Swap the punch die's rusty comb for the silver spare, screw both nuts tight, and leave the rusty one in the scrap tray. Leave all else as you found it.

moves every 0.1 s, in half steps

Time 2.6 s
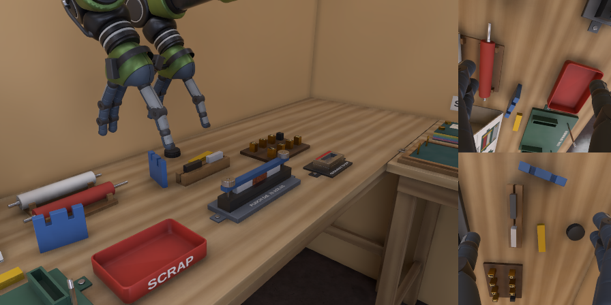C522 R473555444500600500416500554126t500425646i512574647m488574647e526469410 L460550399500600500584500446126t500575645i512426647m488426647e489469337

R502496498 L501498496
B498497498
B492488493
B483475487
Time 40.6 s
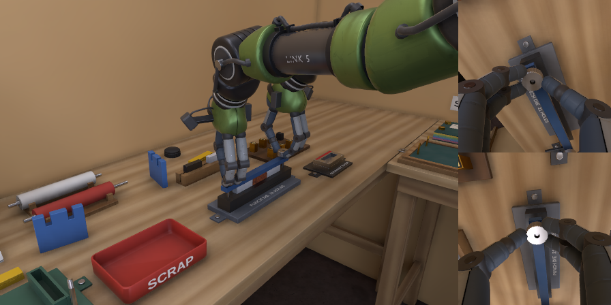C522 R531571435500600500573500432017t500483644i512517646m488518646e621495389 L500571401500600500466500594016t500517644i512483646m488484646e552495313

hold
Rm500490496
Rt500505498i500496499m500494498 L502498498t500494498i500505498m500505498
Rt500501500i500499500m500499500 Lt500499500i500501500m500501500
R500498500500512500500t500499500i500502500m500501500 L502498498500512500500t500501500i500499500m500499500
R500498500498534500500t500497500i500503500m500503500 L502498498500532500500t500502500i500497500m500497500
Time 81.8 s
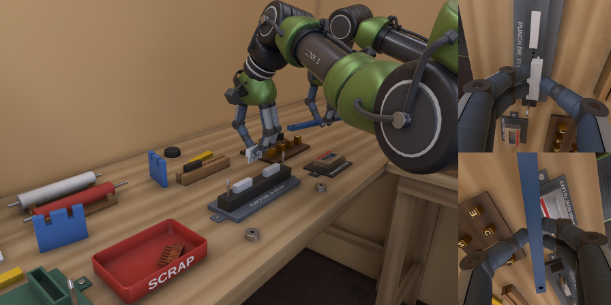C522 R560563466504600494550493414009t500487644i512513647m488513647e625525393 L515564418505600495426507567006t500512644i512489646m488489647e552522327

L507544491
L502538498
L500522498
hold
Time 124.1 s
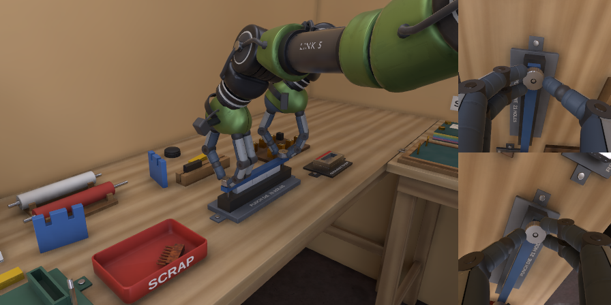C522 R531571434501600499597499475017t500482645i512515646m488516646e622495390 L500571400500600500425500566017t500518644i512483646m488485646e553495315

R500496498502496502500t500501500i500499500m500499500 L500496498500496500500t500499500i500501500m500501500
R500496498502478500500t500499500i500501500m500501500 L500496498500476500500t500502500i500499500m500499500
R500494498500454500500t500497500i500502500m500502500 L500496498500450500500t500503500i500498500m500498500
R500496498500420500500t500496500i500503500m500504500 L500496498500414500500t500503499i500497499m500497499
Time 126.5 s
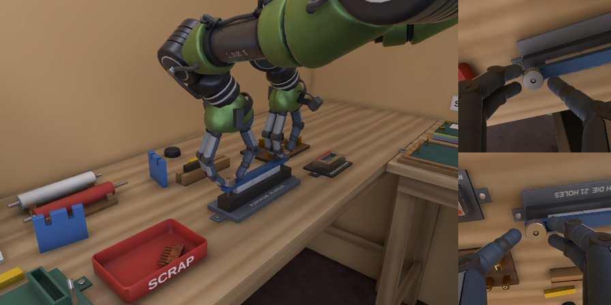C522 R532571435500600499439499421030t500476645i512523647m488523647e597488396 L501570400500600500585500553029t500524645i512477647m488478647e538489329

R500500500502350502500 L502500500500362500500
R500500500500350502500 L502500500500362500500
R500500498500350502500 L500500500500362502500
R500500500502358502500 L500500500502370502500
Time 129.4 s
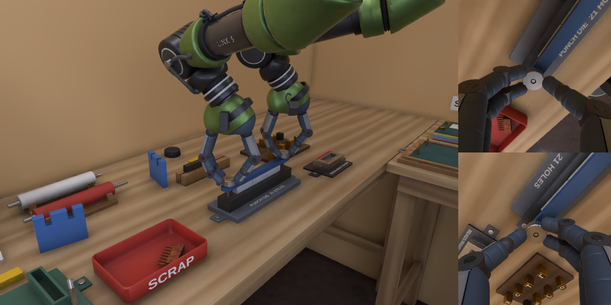C522 R532571434499600501400499505017t500483645i512516646m488517646e588482403 L501571400500600501594501467017t500518644i512483646m488485646e532483340

R502496498498648500500 L502496498498642500500
R502498498498644500500 L502496498498644500500
R500498498498642502500 L502498498498646502500
R500498498498640502500 L502498498498650502500
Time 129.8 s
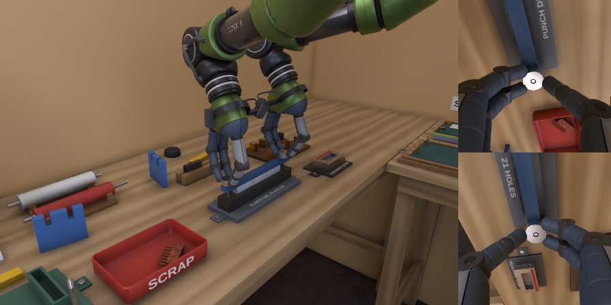C522 R532571434501600501438499578017t500482645i512516646m488516646e590482408 L500571400501600501539500408017t500518644i512483646m488485646e534480347

R500496498498640502500 L502498498500650502500
R500496498499640504500 L500496498500652502500
R500496498499640504500 L500498498500652502500
R500496498499640504500 L500498500501652504500
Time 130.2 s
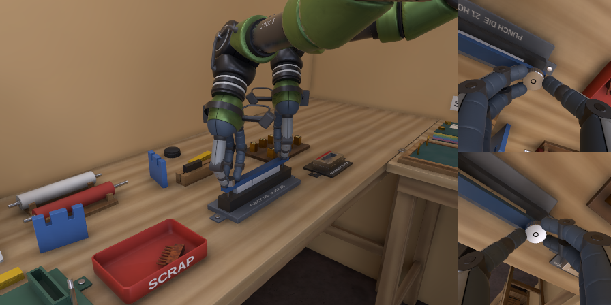C522 R531571434501600501515499599017t500482645i512516646m488516646e602488405 L500571400502600501453501412017t500518644i512483646m488485646e542485341

R500496500499640504500 L500498500501652504500
R500496500501642504500 L500496500502650504500
R500498500501642504500 L502496500502652504500
R500496500501640504500 L502496500502650504500
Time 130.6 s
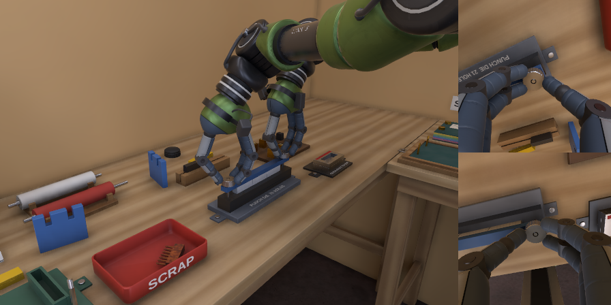C522 R531571434502600500583498556017t500482645i512515646m488516646e614493397 L500571400502600499402502480017t500518644i512484646m488485646e549492327

R500496500501632504500 L502498500502642504500
R500496500502622504500 L502496500504632503500
R500496500502598504500 L500496500504608503500
R500496500502560504500 L500496500504568503500
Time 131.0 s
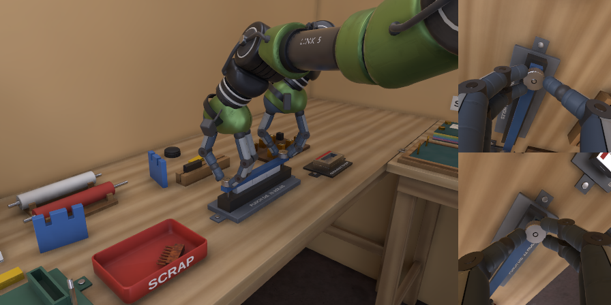C522 R531571434502600499599498487016t500482645i512515646m488516646e621495391 L500571400501600498417502555017t500518644i512484646m488485646e553495316

hold
Ri500492497m500492497
R500496500502502502500
hold
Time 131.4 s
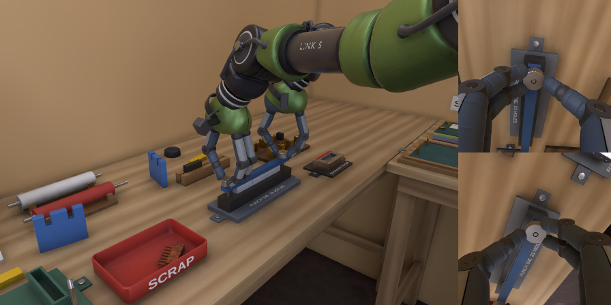C522 R531571434500600499597499476017t500482645i512515646m488516646e622495390 L500571400500600499425500566017t500518644i512484646m488485646e553495315

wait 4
R500494500
R498494500
hold
hold
hold
Rt500506498i500495499m500495499 Lt500494498i500506498m500505498
R500494500500496500500t500501500i500499500m500499500 L500496500500496500500t500499500i500501500m500501500
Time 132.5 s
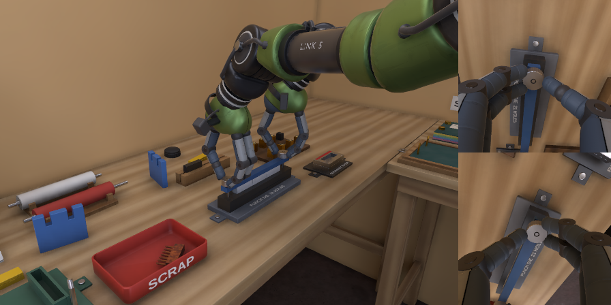C522 R531571434500600500597500475017t500483645i512517647m488517646e622495390 L500571400500600500425500566017t500518644i512483647m488484647e553495315

R500494498500478500500t500498500i500501500m500501500 L500496498500476500500t500501500i500499500m500499500
R502494498500454500500t500497500i500502499m500502499 L500496498500450500500t500503500i500498500m500498500
R502496498500420500500t500496500i500503499m500503499 L501496496500414500500t500504500i500497500m500497500
R502498498500394500500 L502498498500386500500t500504500i500497500
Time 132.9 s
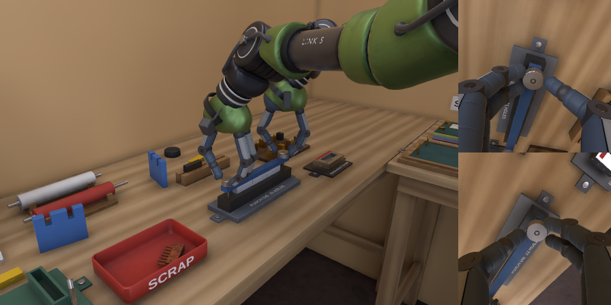C522 R531570434501600500600499498022t500480645i512519647m488520646e621495391 L500571400500600500411501545022t500520645i512481647m488481647e553494317

R502498498500376500500t500497500i500503500 L500496498500366500500t500501500i500497500m500497500
R500498498500368500500 L500498498500356502500t500501500i500497499m500497499
R502498498498366500500t500498500i500502500m500501500 L500496498498354502500
R501498496498364500500 L504498498498354500500t500501501i500499500m500498500
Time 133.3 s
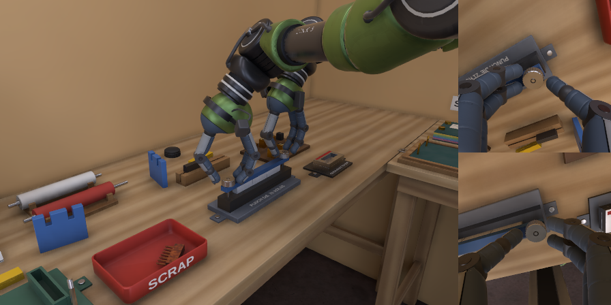C522 R531570434501600501574499567028t500477645i512522647m488522646e613492398 L500571400500600501406501466028t500522645i512478646m488478646e549491329

R502496498498364500500 L504496498498354500500t500501501
R502496498500364500500 L503498496498352500500
R504498498500364500500 L503498496498352498500
R503498496500366498500 L503498496500352498500
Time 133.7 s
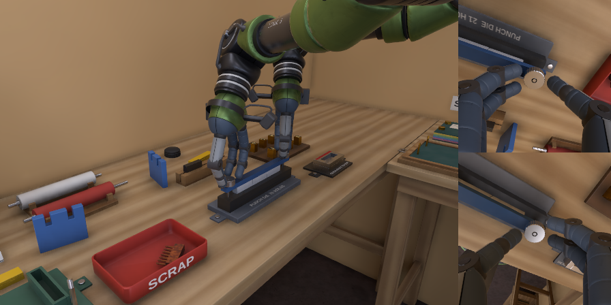C522 R531570434499600501503499600029t500476645i512523646m488522646e600487405 L500571400499600501465500406029t500524646i512477647m488477647e541485342

R503498496500366498500 L503496496500354498500
R504496498500364498500 L503496496500354498500
R504496498500362498500 L504496498500356498500
R504496498500360498500 L504498498500358498500
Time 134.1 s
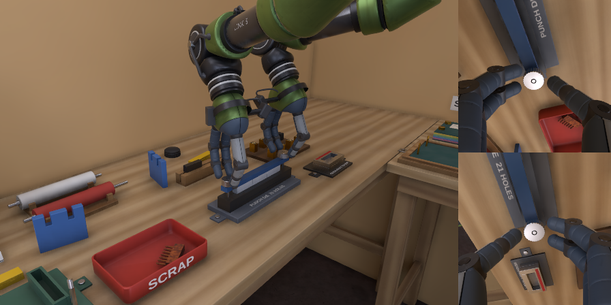C522 R532570434499600501430499571029t500476645i512523646m488522646e590481407 L501570400500600501549501413029t500524646i512477647m488477647e533480346

R502498498500358500500 L504498499500360498500
R502500500500356500500 L504500499500362498500
R502500500502354500500 L504500498500364498500
R502500500502354498500 L502500500500364500500
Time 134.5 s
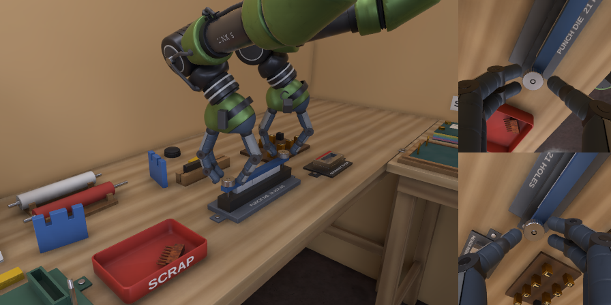C522 R531571434499600500400499495029t500476645i512523646m488522646e589482402 L501571400500600500597500476029t500524646i512477647m488477647e532484339

R504500499502352498500 L502500500500366500500
R502500502502354500500 L502500500500366500500
R502500502502354500500 L502498500502364500500
R502498502502358500500 L502498500502370500500
